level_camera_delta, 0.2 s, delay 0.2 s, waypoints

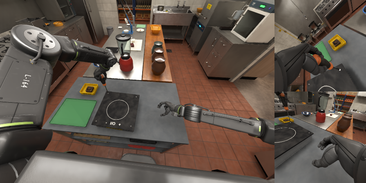R 153 550 273, -52 85 -5, -11 -1 99, 44, tips 13 11 105, 20 68 105, 6 68 105, -8 34 55, -18 33 50. L -253 462 480, 0 100 0, 100 0 0, 25, tips 12 -19 104, 20 -57 105, 5 -58 105, -9 -36 47, -18 -35 43. Base. Head 6 51. Camera 722, 0 78 62, 100 0 0

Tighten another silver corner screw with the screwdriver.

R500500500499500500501t499500500i500500500r500500499l500500500 L501504499500500500485t502481495i499509498m499510497r500500500l501501501 B500499500
